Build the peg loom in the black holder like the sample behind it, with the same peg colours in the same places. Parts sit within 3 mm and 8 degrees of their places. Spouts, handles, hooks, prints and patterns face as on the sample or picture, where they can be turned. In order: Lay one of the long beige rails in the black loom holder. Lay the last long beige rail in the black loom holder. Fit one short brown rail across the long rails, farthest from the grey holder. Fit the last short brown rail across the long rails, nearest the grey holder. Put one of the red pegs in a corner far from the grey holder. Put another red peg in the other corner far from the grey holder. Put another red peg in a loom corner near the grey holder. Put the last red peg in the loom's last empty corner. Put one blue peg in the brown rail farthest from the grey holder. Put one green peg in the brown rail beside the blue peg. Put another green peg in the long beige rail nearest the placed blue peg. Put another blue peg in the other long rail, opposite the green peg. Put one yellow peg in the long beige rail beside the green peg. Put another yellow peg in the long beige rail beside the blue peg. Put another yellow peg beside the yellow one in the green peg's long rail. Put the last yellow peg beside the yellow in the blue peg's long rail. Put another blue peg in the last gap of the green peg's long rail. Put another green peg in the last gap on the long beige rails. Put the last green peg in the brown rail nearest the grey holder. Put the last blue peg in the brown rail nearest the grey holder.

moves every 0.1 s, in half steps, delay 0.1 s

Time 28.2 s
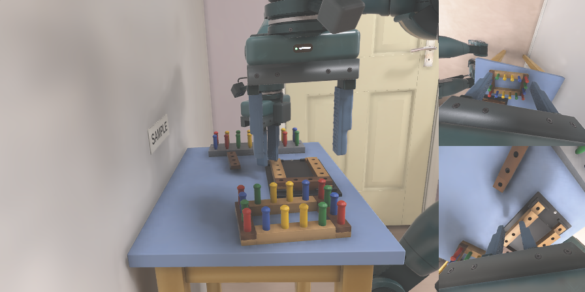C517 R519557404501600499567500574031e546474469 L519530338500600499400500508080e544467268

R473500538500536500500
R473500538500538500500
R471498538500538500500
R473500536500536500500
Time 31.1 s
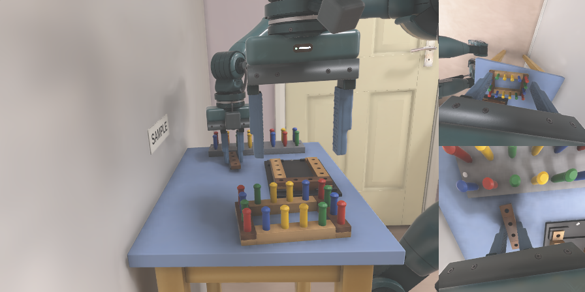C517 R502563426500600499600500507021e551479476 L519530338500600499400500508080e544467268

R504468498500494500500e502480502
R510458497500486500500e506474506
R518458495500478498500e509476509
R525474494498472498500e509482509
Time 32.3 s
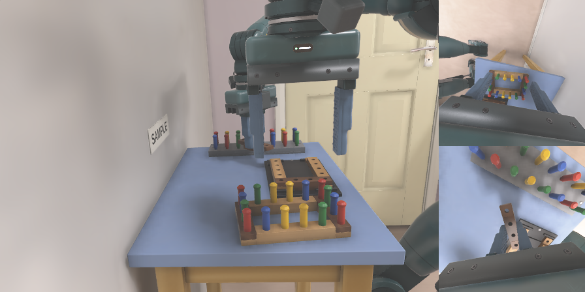C517 R516554423504600498580498560021e555473482 L519530338500600499400500508080e544467268

R529502492498466498500
R528500494498466498500
R528500494498464500500
R529500492498464500500
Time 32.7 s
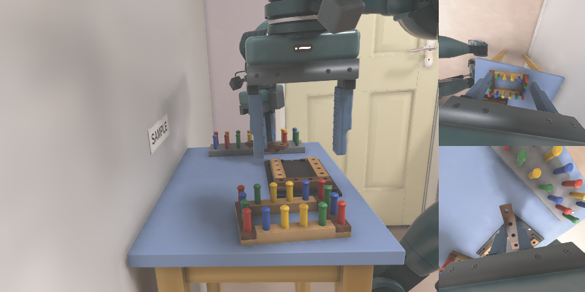C517 R522554421506600498561498579021e556473483 L519530338500600499400500508080e544467268

R529500492500464498500e502492502
R528500494500466498500e502492502
R527498492498466498500e502496502
R529500492498464498500
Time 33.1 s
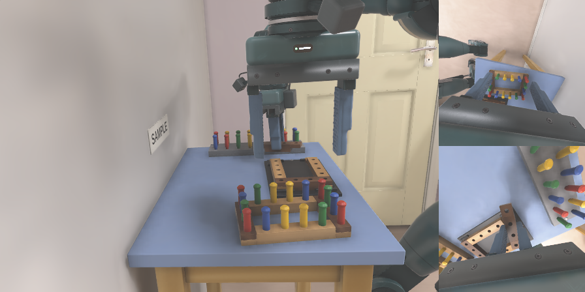C517 R528554420507600499537499593021e557473484 L519529338500600499400500508080e544467268

R527500494498466498500
R522500496498474498500
R516500497498480498500
R508506499500488500500
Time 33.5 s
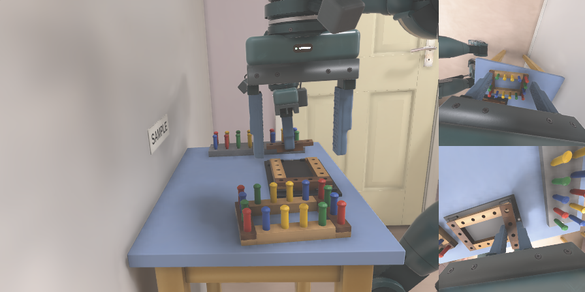C517 R534554419509600499513500599021e557473484 L519530338500600499400500508080e544467268

R502512498
R502516498
R500518500500500500500
hold
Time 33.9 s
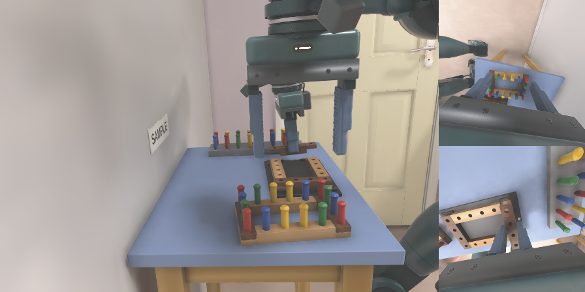C517 R535556418509600499507500600021e557474484 L519530338500600499400500508080e544467268

R500502500
R500500500
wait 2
R500500500500500498500
R500502500
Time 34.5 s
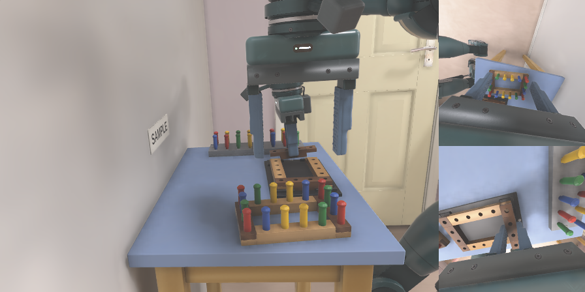C517 R535558418509600499507500600021e557475484 L519530338500600499400500508080e544467268

R498506500
R498510500
R498508500
R498504500
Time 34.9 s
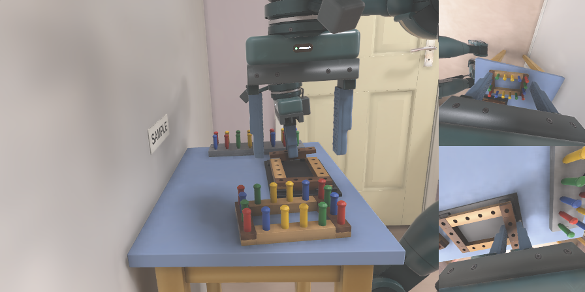C517 R535559418510599499507500600021e556475483 L519530338500600499400500508080e544467268

R498506500500500504500
R500510500501500510500
R500512500501500512500
R500512502501500510500
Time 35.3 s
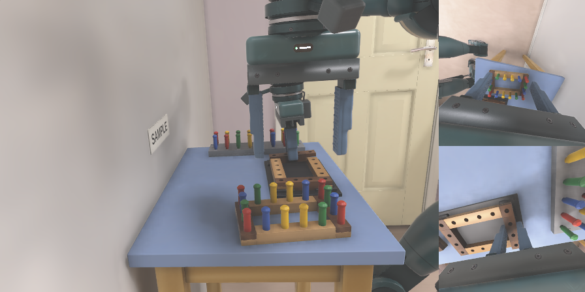C517 R535560418506600500507500600021e556476483 L519529338500600499400500508080e544467268

R500510502
R500504502500500502500
hold
hold
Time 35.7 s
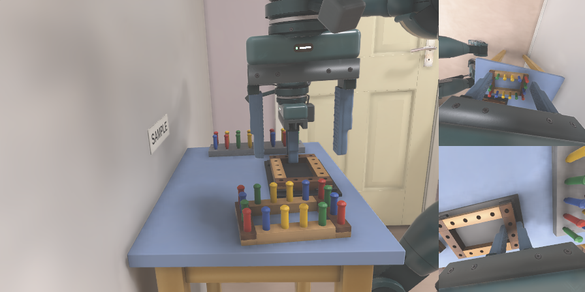C517 R535562418502600500507500600021e557477484 L519529338500600499400500508080e544467268

hold
R502504502502500500510
hold
hold
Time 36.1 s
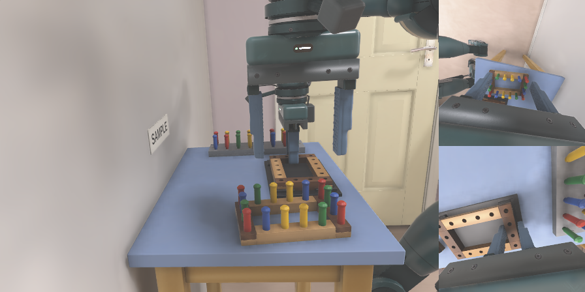C517 R535562418502600500507500600031e557477484 L519530338500600499400500508080e544467268

hold
R500496500
R500482500
R500464500
R501446508e517466515
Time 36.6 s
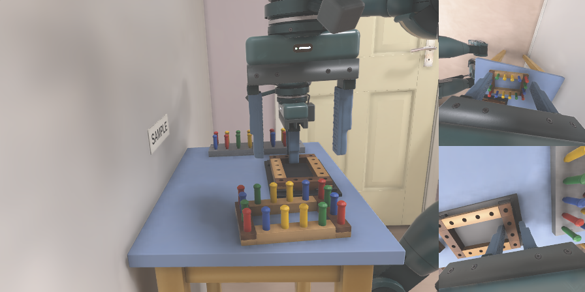C517 R535559418501600500507500600031e557475484 L519530338500600499400500508080e544467268

R500436522500500500491e529462522
R501454548e547478539
R503480574e563496549
R504496590500500500500e576506556
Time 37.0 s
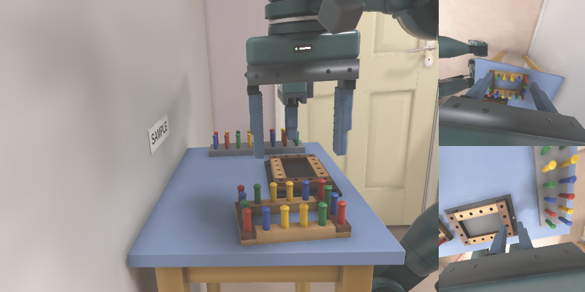C517 R535549424501600500507500600022e564470489 L519530338500600499400500508080e544467268

R504500590e579510550
R503502568e560508534
R501500542e535506519
R499500520
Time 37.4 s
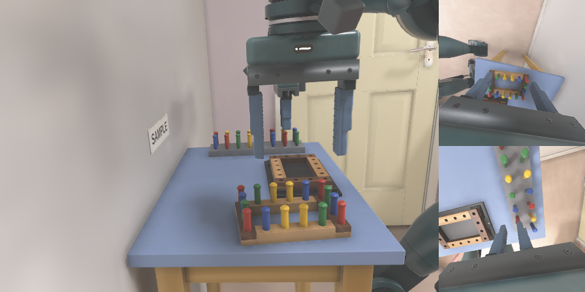C517 R536548442501600499507501600022e579472500 L519530338500600499400500508080e545467268

hold
hold
R500500500
hold
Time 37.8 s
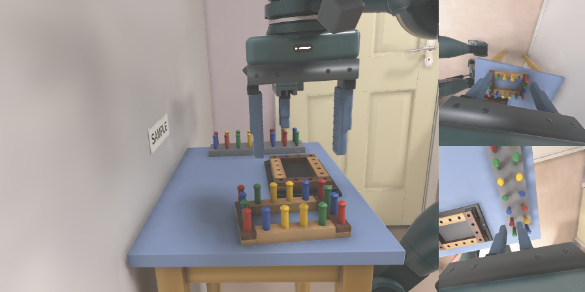C517 R536548444501600500507500600022e581472501 L519530338500600499400500508080e544467268

R500508500
R500518500
R502526500
R500528500
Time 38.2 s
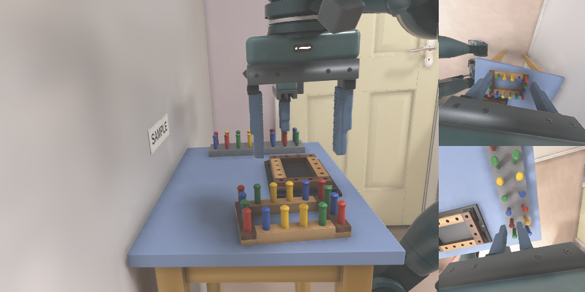C517 R536551444501600500507500600022e580473500 L519530338500600499400500508080e544467268

R500522500
R500512500
hold
R500502500
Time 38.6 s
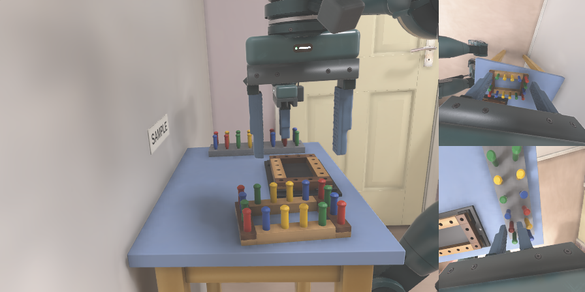C517 R536555444501600500507500600022e579474500 L519530338500600499400500508080e544467268

hold
hold
R500500500500500500478
hold
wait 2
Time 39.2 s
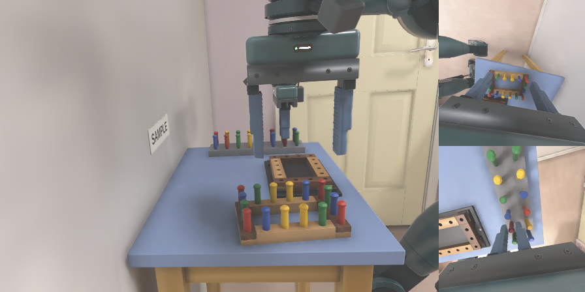C517 R536555444501600500507500600014e579474500 L519530338500600499400500508080e544467268

R500496498
R500482498
R500468498
R498466496
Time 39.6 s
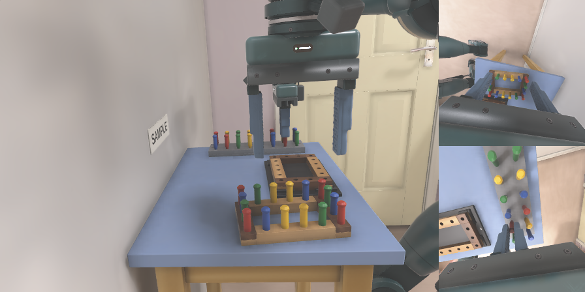C517 R536554444501600500507500600011e580474500 L519530338500600499400500508080e544467268

R497470488
R493482463
R486494437e440484466
R478500414e419480448
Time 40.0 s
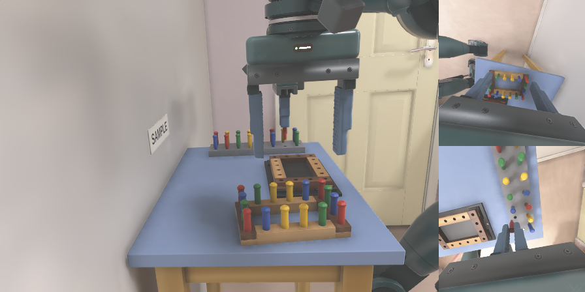C517 R535547440501600500507500600011e577472499 L519529338500600499400500508080e544467268

R475500402
R475500396
R475500394498500502500
R477500396
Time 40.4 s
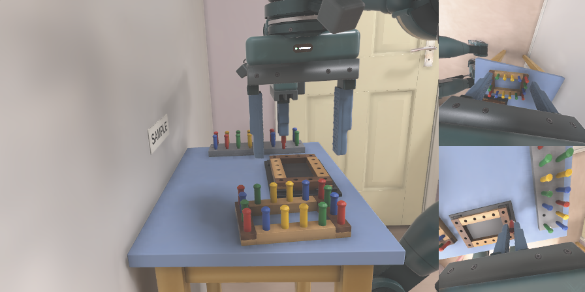C517 R530547420501600501507499600011e559469485 L519530338500600499400500508080e544467268

R477500398
R477500400e446498414
R478500408
R483500431
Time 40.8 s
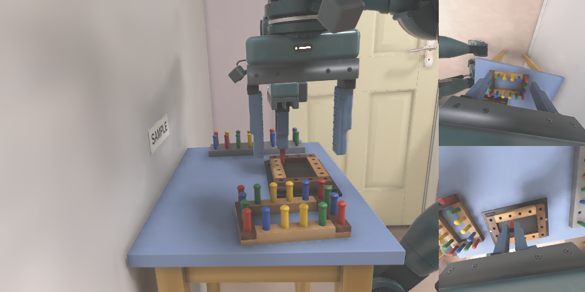C517 R525547397501600500507500600011e545469466 L519529338500600499400500508080e544467268

R489502457
R495506480
R498510494
R500508500
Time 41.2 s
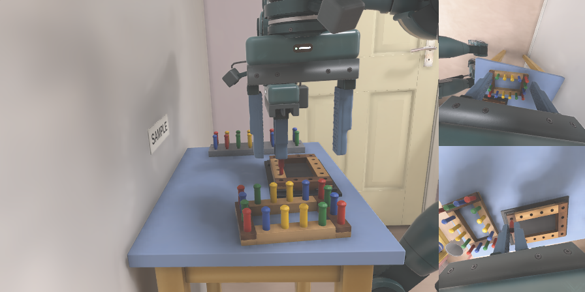C517 R523548386501600500507500600011e540470456 L519530338500600499400500508080e544467268

hold
hold
hold
R500504502
R500508502500500498500
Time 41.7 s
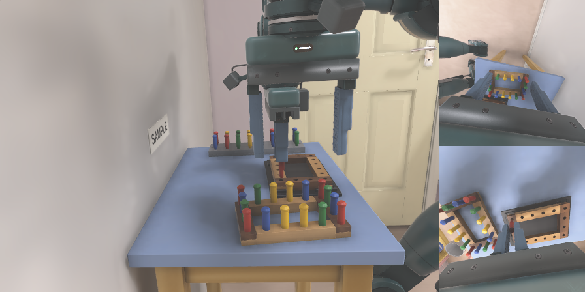C517 R523549386500600500507500600011e540471456 L519530338500600499400500508080e544467268

R500510502
R500508500
R500504500
hold
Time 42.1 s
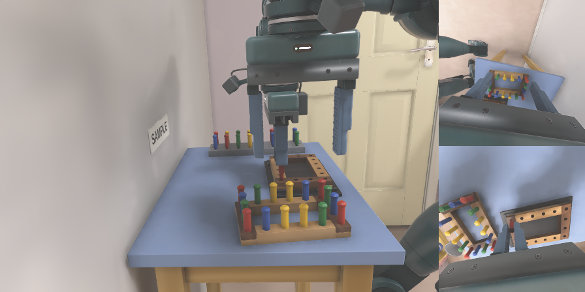C517 R523551386501600500507500600011e540472456 L519530338500600499400500508080e544467268

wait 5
R500502500
hold
R500506500
R500510502
R502514502
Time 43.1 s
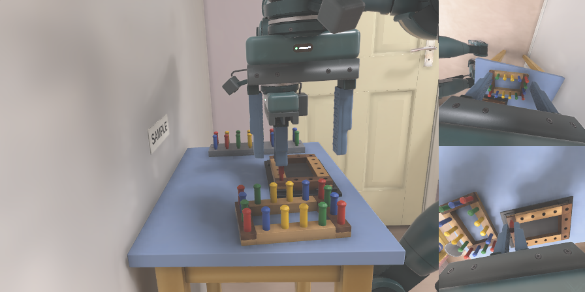C517 R523551386501600500507500600011e540472456 L519530338500600499400500508080e544467268

R502516502
R502514502502500500500
hold
hold
